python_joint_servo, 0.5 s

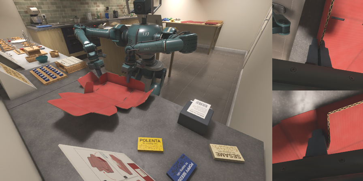R joints 106 46 -111 110 -75 65 -120, 431 -138 55, 0 26 -97, 2 97 26, 0. L joints 104 32 -104 117 96 -72 -7, 385 64 61, 5 -11 -99, 100 0 5, 3. Torso joints 284. Base. Camera 979 461 480, -71 -40 -58, -49 87 -1
right.servo_j([1.851, 0.804, -1.930, 1.924, -1.309, 1.134, -2.091])
right.gripper.move(0.000)
left.servo_j([1.818, 0.560, -1.815, 2.041, 1.669, -1.261, -0.118])
left.gripper.move(0.003)
torso.move(0.284)
base.move(0.000, 0.000, 0.000)

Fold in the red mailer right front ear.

right.servo_j([1.853, 0.583, -1.914, 1.863, -1.258, 1.160, -1.950])
left.servo_j([1.821, 0.557, -1.813, 2.038, 1.679, -1.267, -0.132])
left.gripper.move(0.001)
torso.move(0.283)
